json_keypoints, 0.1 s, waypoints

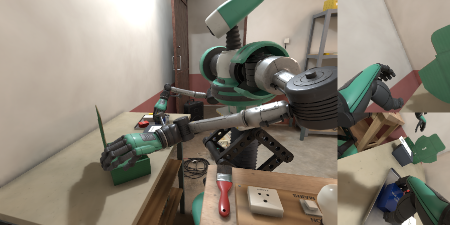R 376 -364 28, 25 -8 -97, 30 95 -1, 72, tips 15 5 124, 21 92 125, 4 92 125, -13 90 122, -27 85 110. L 542 348 167, 70 7 -71, -62 -44 -65, 62, tips 15 -8 124, 21 -85 125, 3 -85 125, -12 -86 121, -28 -88 109. Base. Camera 425 812 456, -9 -95 -31, -99 11 -6
{"right": {"points": [347.0, -354.2, 143.9, 362.5, -408.1, 28.3, 390.4, -320.3, 27.7], "thumb": [15.5, 4.6, 124.0], "index": [21.0, 91.7, 125.4], "middle": [4.0, 91.8, 125.3], "ring": [-12.9, 90.2, 121.7], "little": [-27.0, 85.4, 110.3]}, "left": {"points": [457.9, 339.5, 252.1, 516.6, 329.5, 140.1, 567.4, 365.8, 193.8], "thumb": [15.2, -7.7, 124.2], "index": [21.3, -85.1, 125.2], "middle": [3.5, -85.1, 125.0], "ring": [-12.2, -86.3, 121.3], "little": [-27.8, -87.7, 108.9]}, "base": [0.0, 0.0, 0.000]}

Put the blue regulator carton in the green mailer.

{"right": {"points": [347.3, -354.1, 144.8, 364.5, -399.8, 29.0, 387.7, -328.5, 28.5], "thumb": [15.4, 18.3, 123.9], "index": [20.9, 86.0, 125.4], "middle": [3.9, 87.8, 125.3], "ring": [-12.8, 89.6, 121.7], "little": [-27.9, 89.3, 108.8]}, "left": {"points": [458.9, 339.1, 253.1, 516.2, 329.6, 140.3, 567.8, 365.5, 193.6], "thumb": [15.3, -7.8, 124.2], "index": [21.3, -85.3, 125.2], "middle": [3.5, -85.3, 125.0], "ring": [-12.2, -85.3, 121.6]}}
